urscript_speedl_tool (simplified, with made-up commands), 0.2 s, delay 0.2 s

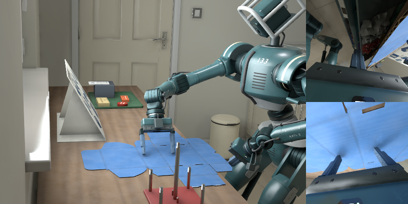R 44 558 1471, 11 87 -49, 97 0 23, 100. L 310 606 1480, -47 71 52, -80 -59 9, 0. Base. Camera 1376, 1 25 97, 100 -4 0

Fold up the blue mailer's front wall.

right: speedl(in_tool([0.000, 0.000, 0.000, 0.00, 0.00, 0.00]), a=5)
right: rq_move(23)
left: speedl(in_tool([-0.034, 0.108, -0.077, 0.00, 0.00, 0.00]), a=5)
left: rq_move(255)
set_base([0.000, 0.000, 0.00])
